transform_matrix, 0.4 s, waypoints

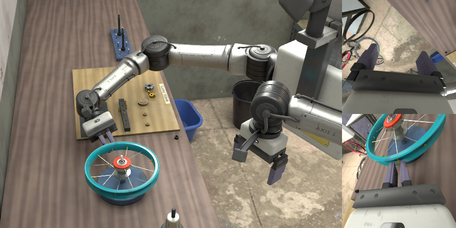R 593 -343 914, 10 93 -36, 93 -21 -29, 11. L 500 136 1140, 0 0 -100, 0 -100 0, 94. Base. Camera 1157 561 1830, -54 -60 -60, -77 64 5
right matrix: 0.343 0.934 0.104 0.593 0.303 -0.215 0.928 -0.343 0.889 -0.287 -0.357 0.914; gripper: 0.011
left matrix: 1.000 0.000 0.000 0.500 0.000 -1.000 -0.001 0.136 0.000 0.001 -1.000 1.140; gripper: 0.094
base: 0.000 0.000 0.000

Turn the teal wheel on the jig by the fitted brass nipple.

right matrix: 0.372 0.925 0.081 0.590 0.352 -0.221 0.909 -0.353 0.859 -0.310 -0.408 0.943
